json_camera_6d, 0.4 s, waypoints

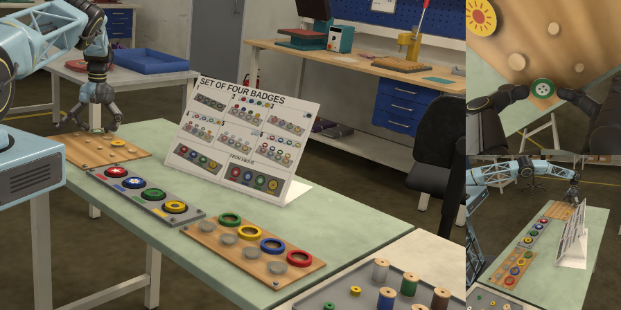R -469 -84 1874, -9 94 34, -100 -8 -6, 47, tips 0 -36 158, 30 124 157, 0 34 160, -30 124 158. Camera 615, 9 -94 -34
{"arm": {"position": [-0.469, -0.084, 1.874], "rotation": [0.031, 0.343, -0.939, -0.995, -0.075, -0.060], "gripper": 0.047, "thumb": [0.000, -0.036, 0.158], "index": [0.030, 0.124, 0.157], "middle": [0.000, 0.034, 0.160], "ring": [-0.030, 0.124, 0.158]}}

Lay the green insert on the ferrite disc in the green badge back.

{"arm": {"position": [-0.470, -0.077, 1.877], "rotation": [0.041, 0.348, -0.937, -0.995, -0.074, -0.070], "gripper": 0.048, "thumb": [0.000, -0.037, 0.159], "index": [0.030, 0.124, 0.157], "middle": [0.000, 0.034, 0.160], "ring": [-0.030, 0.125, 0.156]}}
